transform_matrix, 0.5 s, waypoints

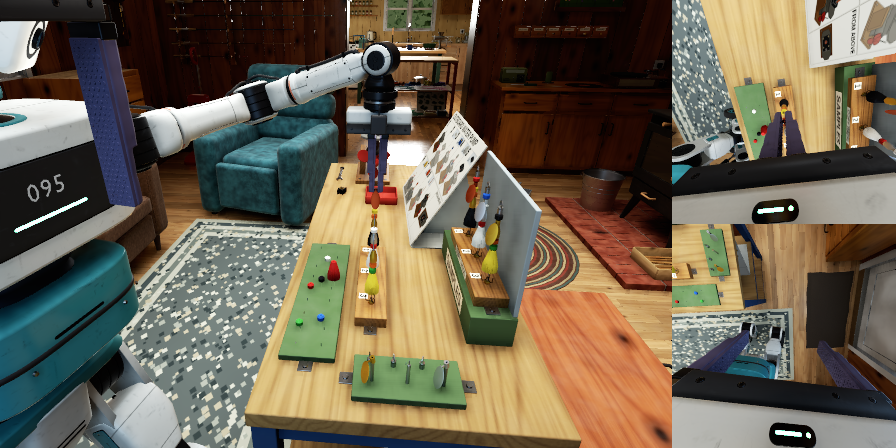R 359 -169 1199, 0 0 -100, 0 -100 0, 128. L 440 512 993, 0 0 -100, 98 19 0, 7. Base. Camera 606 -350 1318, -26 86 -43, 96 29 0
right matrix: 1.000 -0.001 0.002 0.359 -0.001 -1.000 0.002 -0.169 0.002 -0.002 -1.000 1.199; gripper: 0.128
left matrix: -0.191 0.982 0.001 0.440 0.982 0.191 0.001 0.512 0.001 0.001 -1.000 0.993; gripper: 0.007
base: 0.000 0.000 0.000

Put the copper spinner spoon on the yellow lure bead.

left matrix: -0.191 0.982 -0.004 0.441 0.981 0.191 0.040 0.511 0.040 0.004 -0.999 0.982; gripper: 0.000
